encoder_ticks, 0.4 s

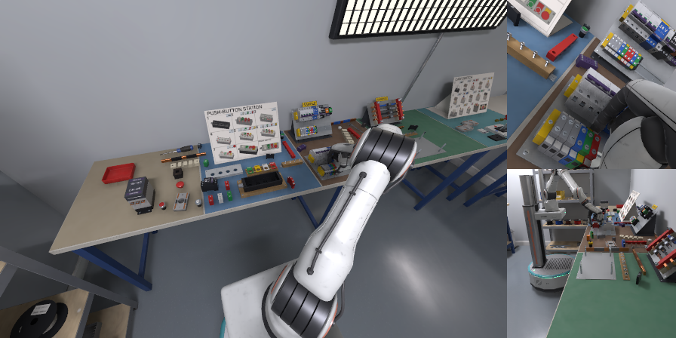R joints 56 44 79 32 49 -95, 552 -520 886, 0 1 -100, 100 -8 0, 31, tips 20 30 176, 22 101 178, 9 64 89, -15 61 80, -31 59 73. Torso joints 518. Base. Head -19 45. Camera 18 127 1588, 67 -23 -71, -32 -95 0
2687,2547,2944,2416,2608,968,31,20,30,176,22,101,178,9,64,89,-15,61,80,-31,59,73,518,0,0,2048,1833,2559

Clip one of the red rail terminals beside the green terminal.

2686,2560,2950,2435,2586,964,15,27,82,157,29,51,158,9,64,89,-15,61,79,-30,59,73,518,0,0,2048,1835,2559
